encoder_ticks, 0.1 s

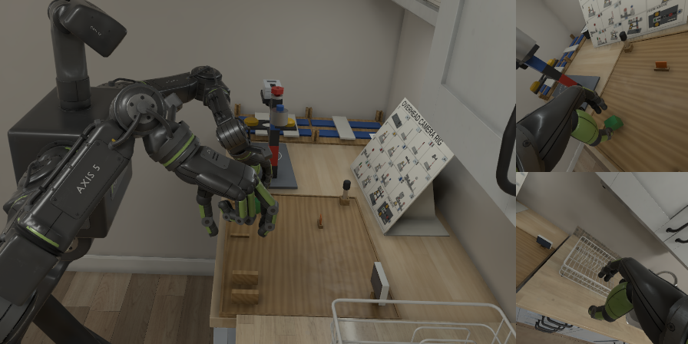R joints 119 87 -69 122 88 -96 38, 367 -383 1252, 17 -2 -99, 98 -10 17, 59, tips 15 10 124, 24 84 125, 6 84 125, -10 41 66, -21 39 60. L joints 89 50 -99 126 54 -105 126, 424 242 965, 0 -1 -100, -63 -78 1, 36, tips 15 -21 125, 24 -72 126, 6 -72 126, -10 -40 66, -21 -39 59. Torso joints 450. Base. Camera 361 -1005 1667, 4 89 -46, 100 -2 5
3405,3034,1260,3433,3044,959,2484,59,15,10,124,24,84,125,6,84,125,-10,41,66,-21,39,60,3063,2619,919,3485,2666,858,3478,36,15,-21,125,24,-72,126,6,-72,126,-10,-40,66,-21,-39,59,450,0,0,2048

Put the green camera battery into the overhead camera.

3405,3034,1260,3433,3044,959,2485,60,15,9,124,24,84,125,6,84,125,-10,41,66,-21,39,60,3062,2623,918,3486,2663,861,3475,36,15,-21,125,24,-72,126,6,-72,126,-10,-41,66,-21,-39,59,450,0,0,2048
